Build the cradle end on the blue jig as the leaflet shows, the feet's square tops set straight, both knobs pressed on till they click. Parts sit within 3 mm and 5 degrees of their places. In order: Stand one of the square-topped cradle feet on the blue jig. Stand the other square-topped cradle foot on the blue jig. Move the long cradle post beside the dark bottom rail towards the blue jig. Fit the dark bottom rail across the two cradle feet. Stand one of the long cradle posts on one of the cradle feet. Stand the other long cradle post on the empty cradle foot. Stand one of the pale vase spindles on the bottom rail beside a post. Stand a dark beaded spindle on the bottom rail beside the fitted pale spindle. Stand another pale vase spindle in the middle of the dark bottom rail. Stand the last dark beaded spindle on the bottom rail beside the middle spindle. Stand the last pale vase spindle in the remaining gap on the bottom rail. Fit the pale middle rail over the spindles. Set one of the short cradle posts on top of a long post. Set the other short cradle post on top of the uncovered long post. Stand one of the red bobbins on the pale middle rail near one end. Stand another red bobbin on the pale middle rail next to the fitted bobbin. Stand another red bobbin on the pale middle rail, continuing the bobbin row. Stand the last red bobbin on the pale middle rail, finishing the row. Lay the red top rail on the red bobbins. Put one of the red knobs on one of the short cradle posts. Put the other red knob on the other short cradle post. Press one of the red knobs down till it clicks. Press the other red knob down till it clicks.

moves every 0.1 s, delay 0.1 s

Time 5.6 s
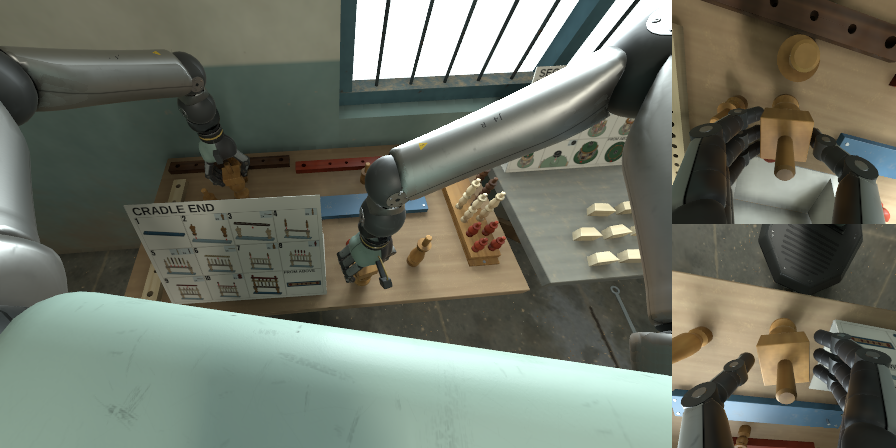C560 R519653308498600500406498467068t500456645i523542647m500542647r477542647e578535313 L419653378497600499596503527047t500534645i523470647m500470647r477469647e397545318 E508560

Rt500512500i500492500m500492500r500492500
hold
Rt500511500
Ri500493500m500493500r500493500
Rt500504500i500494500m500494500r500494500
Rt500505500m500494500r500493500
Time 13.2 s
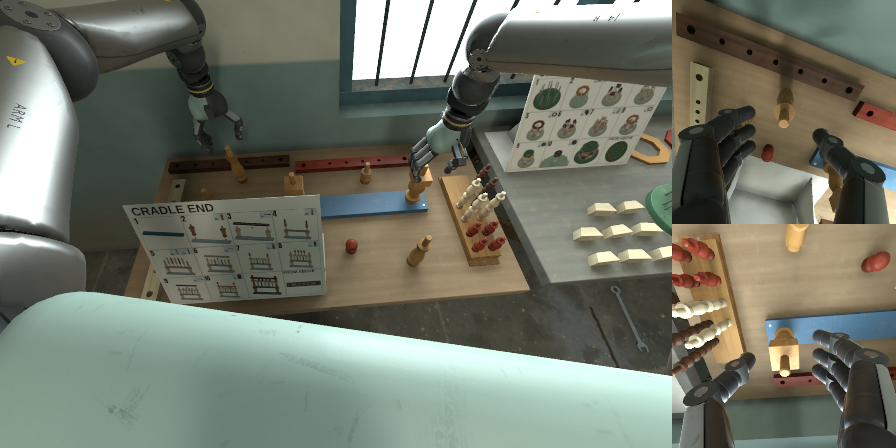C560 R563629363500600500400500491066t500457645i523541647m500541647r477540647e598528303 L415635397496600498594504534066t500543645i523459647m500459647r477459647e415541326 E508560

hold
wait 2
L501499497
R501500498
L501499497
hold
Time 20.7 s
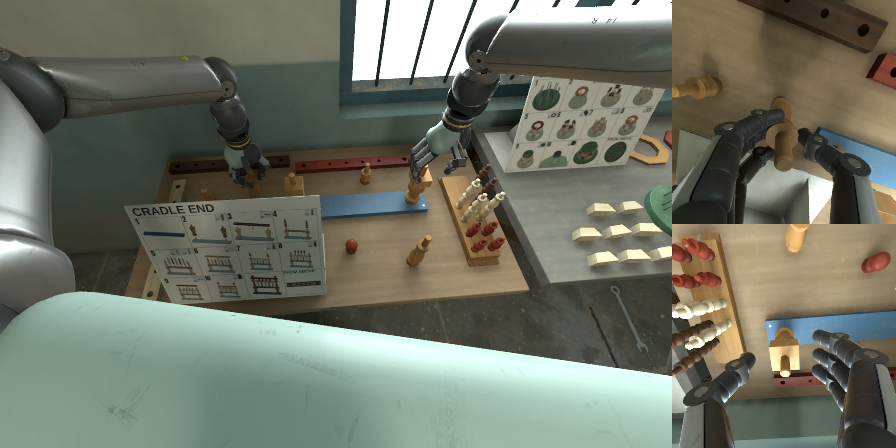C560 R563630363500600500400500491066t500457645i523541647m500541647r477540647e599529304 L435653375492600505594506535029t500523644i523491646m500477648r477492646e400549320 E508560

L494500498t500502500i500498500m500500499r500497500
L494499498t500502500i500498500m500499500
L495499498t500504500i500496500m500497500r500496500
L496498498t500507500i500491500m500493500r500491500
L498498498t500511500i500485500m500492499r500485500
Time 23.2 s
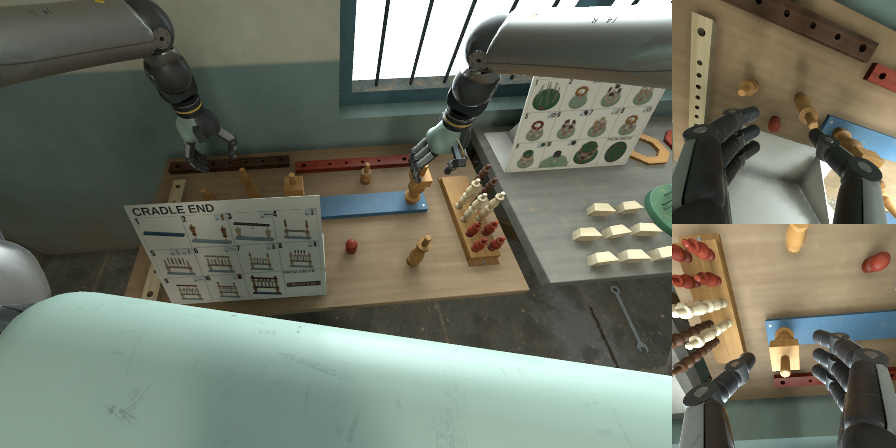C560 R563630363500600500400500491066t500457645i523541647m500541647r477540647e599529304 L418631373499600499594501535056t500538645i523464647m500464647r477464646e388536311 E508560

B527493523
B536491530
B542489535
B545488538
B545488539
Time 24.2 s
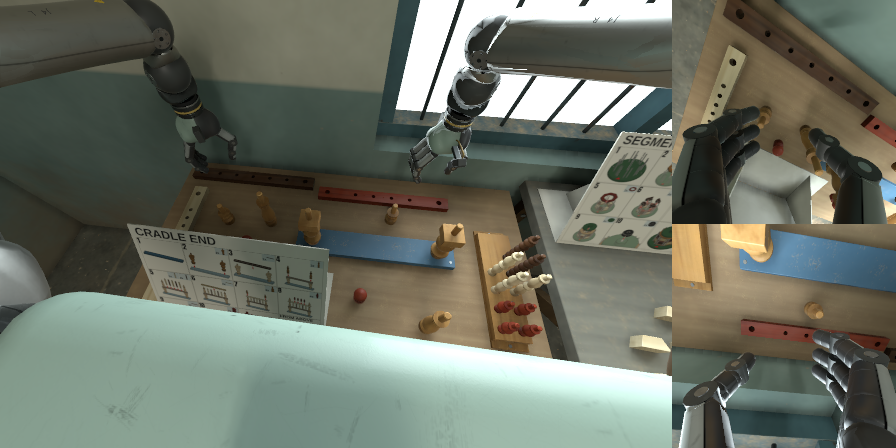C560 R563630363500600500400500491066t500457645i523541647m500541647r477540647e598528302 L418631373499600499594501535056t500538645i523464647m500464647r477464646e388536309 E508560

hold
hold
hold
hold
hold
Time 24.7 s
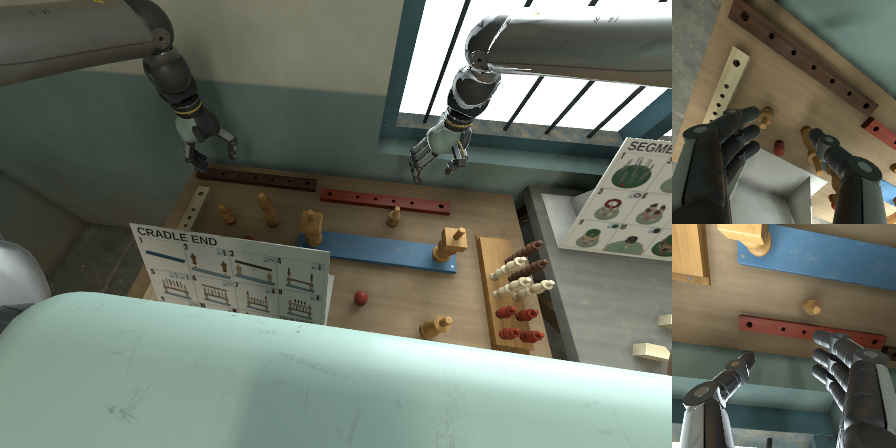C560 R563629364500600500400500491066t500457645i523541647m500541647r477540647e599529304 L418630374500600500594501535056t500538645i523464647m500464647r477464646e388536312 E508560

L501499499
hold
hold
hold
L502503501500496500500t500501500i500499500m500499500r500499500
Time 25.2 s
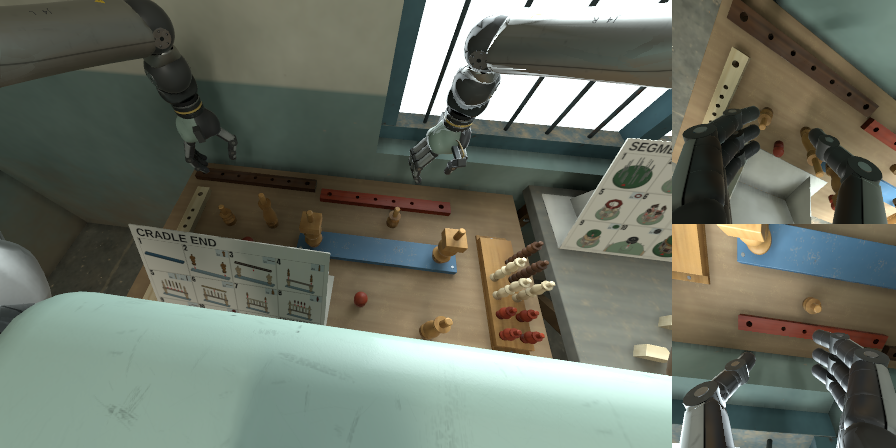C560 R563629363500600500400500491066t500457645i523541647m500541647r477540647e599529304 L418631373499600499594501535056t500538645i523464647m500464647r477464646e388536311 E508560

L503508504500491500500
L505513506500487501500
L505515507500484501500
L506516508500482501500
L506517508500481501500
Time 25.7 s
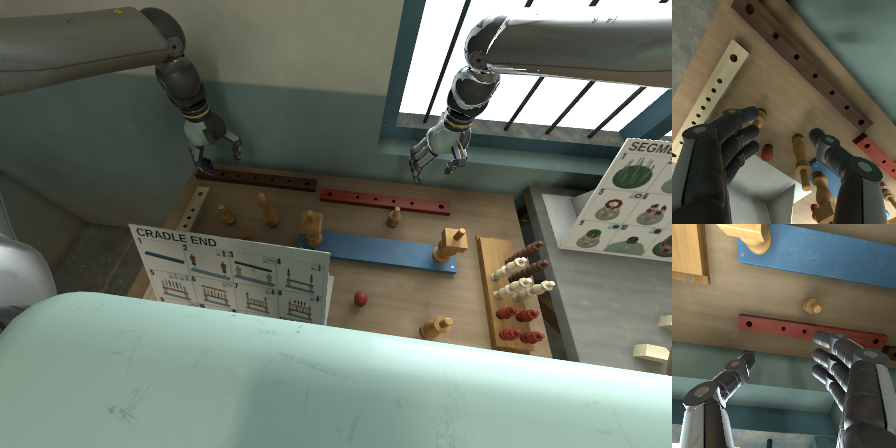C560 R563630363500600500400500491066t500457645i523541647m500541647r477540647e599529304 L420636376499600499586502551057t500539645i523464647m500463647r477464646e392539314 E508560

L506517508500482500500
L505517508500482500500
L505517509500482501500
L506517509500482501500
L506517508500481500500
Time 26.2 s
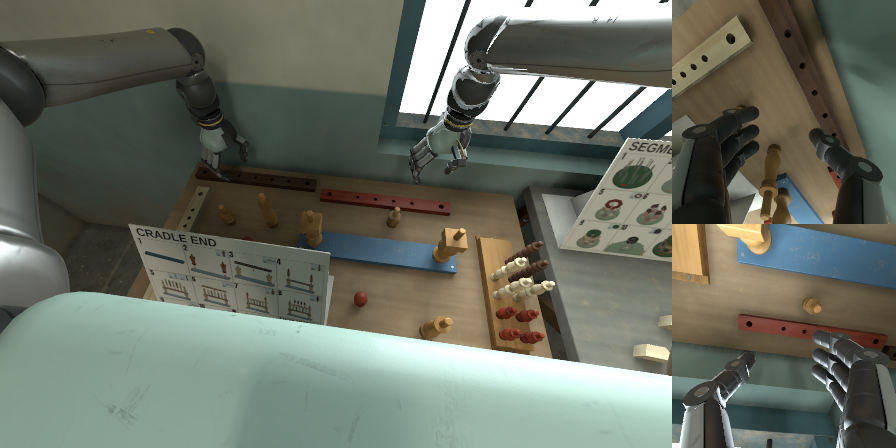C560 R563629363500600500400500491066t500457645i523541647m500541647r477540647e599529304 L422646381498600498563503577057t500539645i523463647m500463647r477464646e399546319 E508560

L506517508500481500500
L505517508500482501500
L506517508500482501500
L506517507500482500500
L505518506500484500500
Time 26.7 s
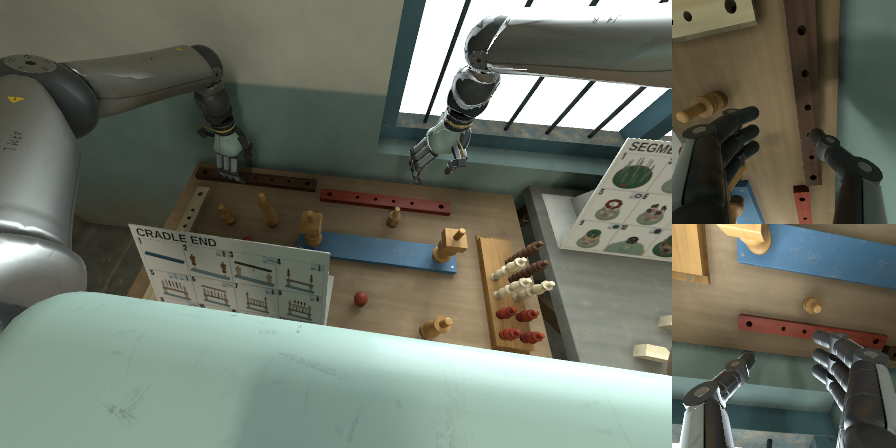C560 R563629363500600500400500491066t500457645i523541647m500541647r477540647e599529304 L425656387498600497533504594057t500539645i523463647m500463647r477464646e408555324 E508560

L504519505500488500500
L503517503500492500500
L501510500
L500503499
L500499498
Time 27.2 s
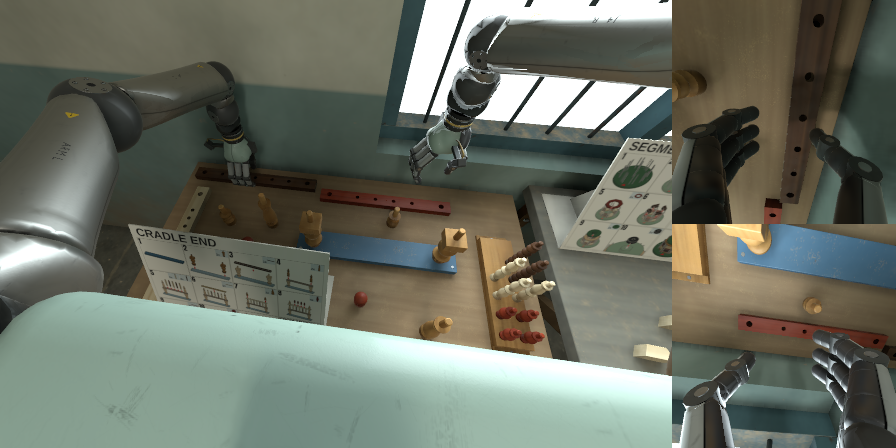C560 R563630363500600500400500491066t500457645i523541647m500541647r477540647e598529303 L427665389499600496513504599057t500539645i523463647m500463647r477464646e416562326 E508560

hold
Lt500511500i500507500m500507500r500506500
Lt500514499i500506500
Lt500513499i500506500m500507500r500506500
Lt500510500i500506500m500507500r500506500
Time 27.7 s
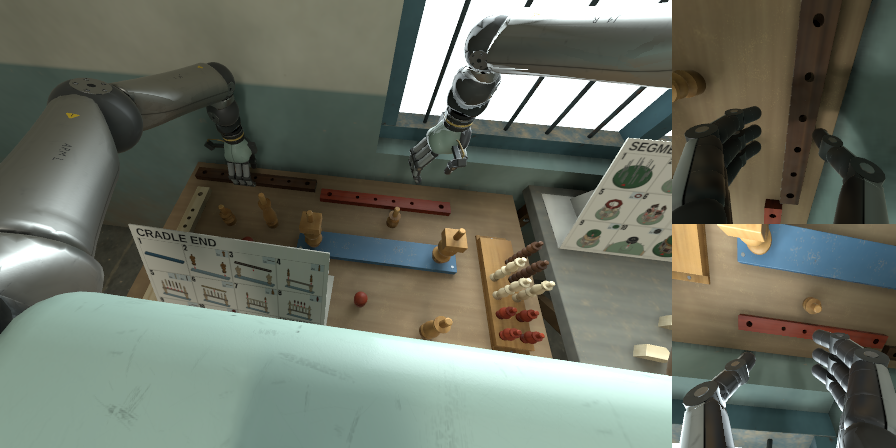C560 R563629363500600500400500491066t500457645i523541647m500541647r477540647e599529304 L427665390499600496514504599060t500545645i523467647m500467647r477467646e416562326 E508560

Li500506500m500506500r500506500
Lt500505500i500506500r500506500
Lt500505500
Lt500505500i500502500
hold
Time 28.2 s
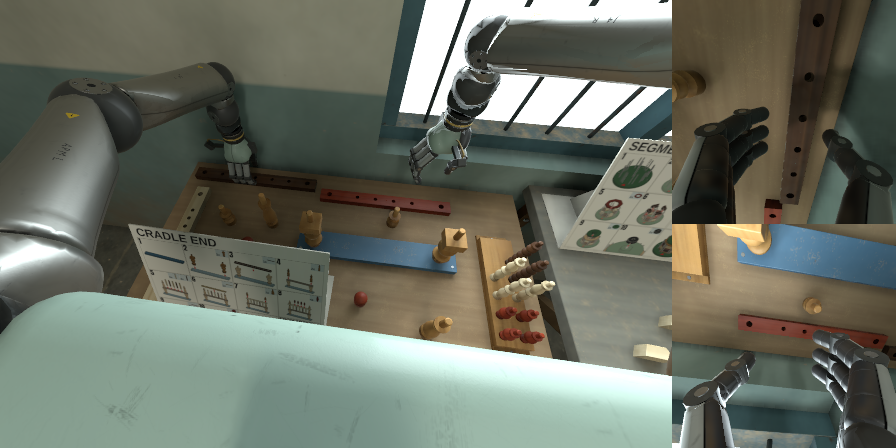C560 R563630363500600500400500491066t500457645i523541647m500541647r477540647e599529304 L427665390499600496514504599063t500555645i523475647m500475647r477475646e416562326 E508560

Lt500502500
hold
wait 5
L500507498
L499515498
L499521498
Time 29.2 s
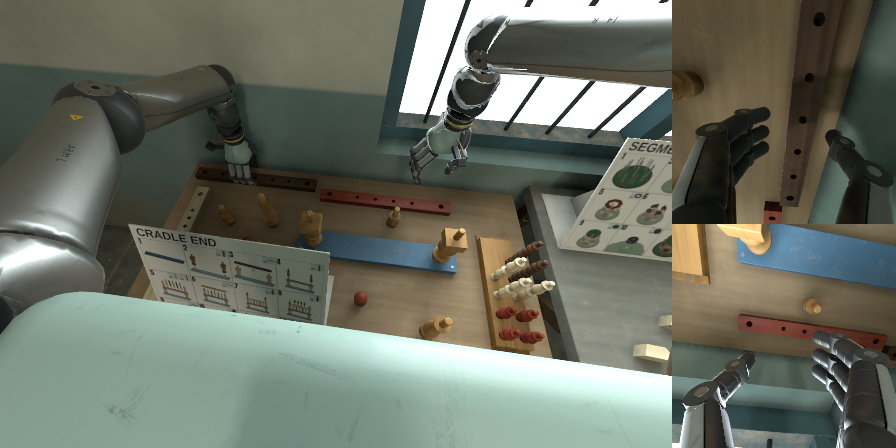C560 R563629363500600500400500491066t500457645i523541647m500541647r477540647e599529304 L427668390499600496514504599066t500559645i523476647m500475647r477476646e416563326 E508560

L500521499
L500519499
L501514498
L500507498
hold
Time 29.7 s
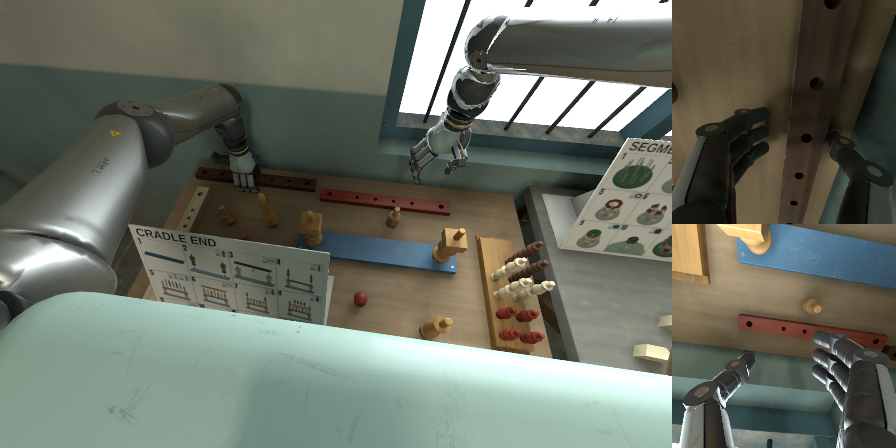C560 R563630363500600500400500491066t500457645i523541647m500541647r477540647e598529303 L426678390499600496514504599066t500559645i523476647m500475647r477476646e423571326 E508560

hold
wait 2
Lt500488501
Lt500484501
Lt500484501
Lt500484500
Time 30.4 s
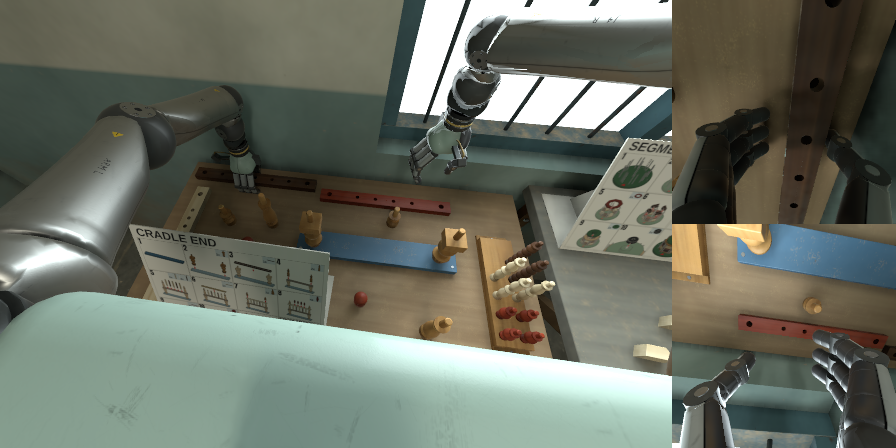C560 R563630363500600500400500491066t500457645i523541647m500541647r477540647e599529303 L426678390499600496514504599059t500552646i523476647m500475647r477476646e423571326 E508560

Lt500484499
Lt500483498
Lt500483497
Lt500484496
Lt500485496
